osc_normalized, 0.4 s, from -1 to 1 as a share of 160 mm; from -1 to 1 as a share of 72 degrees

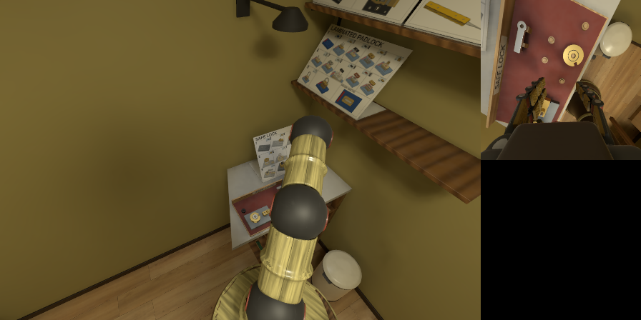R 256 -548 94, 1 0 -100, -100 -1 -1, 69. Base. Camera 27 121 1084, 45 -54 -71, -77 -64 0

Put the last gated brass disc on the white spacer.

[-0.182, -0.345, -0.170, 0.004, 0.002, 0.008, -0.05, 0.000, 0.000, 0.000]
